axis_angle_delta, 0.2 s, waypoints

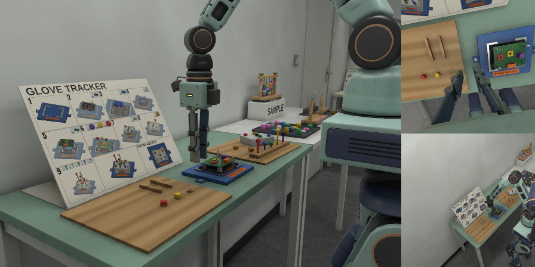R 411 116 913, 1 -1 -100, 9 -100 1, 28. Base. Camera -53 812 1147, 54 -82 -22, -83 -55 1

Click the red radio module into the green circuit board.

position: -0.4 6.2 -0.1; rotation: 0.06 -0.09 0.99 4.5
base: 0.0 0.0 0.0
